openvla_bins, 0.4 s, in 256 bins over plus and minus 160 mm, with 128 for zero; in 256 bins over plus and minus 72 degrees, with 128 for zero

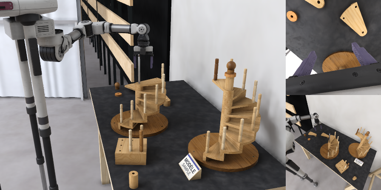R 3 -177 1871, 0 96 27, 100 2 -7, 88. Base. Camera 746, 0 -93 -36

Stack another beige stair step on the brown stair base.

106 149 208 125 99 116 205 128 128 128
